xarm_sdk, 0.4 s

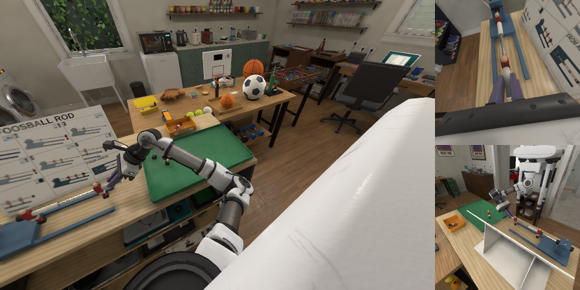R 704 92 94, 9 79 -60, 99 -12 0, 13. Base. Camera 237 -49 557, 59 -43 -68, -59 -81 0
arm.set_servo_cartesian([704.2, 92.1, 94.3, -179.7, -53.0, 82.9])
arm.set_gripper_position(104)
base.move(0.0, 0.0, 0.0)

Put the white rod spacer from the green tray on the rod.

arm.set_servo_cartesian([708.0, 122.1, 94.2, -179.7, -52.9, 82.9])
arm.set_gripper_position(320)
base.move(-0.1, 0.1, 0.0)
